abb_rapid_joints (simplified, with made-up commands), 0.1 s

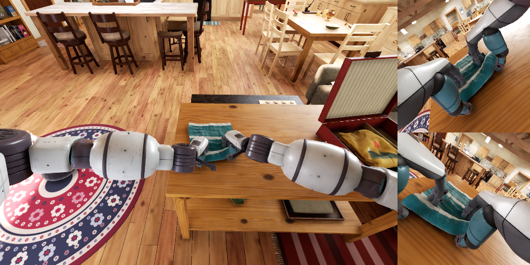R joints 72 51 -76 111 19 -51 65, 711 -142 810, 18 9 -98, 96 21 20, 55, tips 22 20 153, 29 95 155, 6 96 154. L joints 91 36 -101 113 13 -62 89, 674 -17 810, 19 -9 -98, -95 23 -20, 56, tips 21 -20 153, 30 -96 155, 6 -96 155. Torso joints 482. Base. Head 0 45. Camera 196 0 1448, 71 0 -71, 0 -100 0
T_ROB_R: MoveAbsJ [72.1,51.3,-75.9,111.2,18.6,-50.8,65.0], v10, fine, tool0;
T_ROB_R: g_MoveTo 54.9;
T_ROB_R: Set_thumb [21.6,20.1,152.9];
T_ROB_R: Set_index [29.4,95.1,155.0];
T_ROB_R: Set_middle [5.7,95.7,154.5];
T_ROB_L: MoveAbsJ [90.8,36.0,-101.4,112.5,12.8,-62.3,88.5], v10, fine, tool0;
T_ROB_L: g_MoveTo 55.8;
T_ROB_L: Set_thumb [21.4,-19.7,153.4];
T_ROB_L: Set_index [30.1,-95.9,154.8];
T_ROB_L: Set_middle [5.5,-95.9,154.7];
Set_torso [482.3];
Set_base [0.0,0.0,0.0];
Set_head [-0.1,45.0];

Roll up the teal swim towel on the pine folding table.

T_ROB_R: MoveAbsJ [71.4,51.5,-75.7,111.6,17.1,-50.7,65.7], v30, fine, tool0;
T_ROB_R: g_MoveTo 45.8;
T_ROB_R: Set_thumb [21.5,24.4,152.9];
T_ROB_R: Set_index [29.4,89.1,154.9];
T_ROB_R: Set_middle [5.7,90.7,154.5];
T_ROB_L: MoveAbsJ [90.4,36.1,-101.4,113.0,11.4,-62.8,89.0], v20, fine, tool0;
T_ROB_L: g_MoveTo 45.4;
T_ROB_L: Set_thumb [21.4,-25.0,153.4];
T_ROB_L: Set_index [30.1,-90.7,154.8];
T_ROB_L: Set_middle [5.5,-89.8,154.7];
Set_base [0.0,-0.1,0.0];
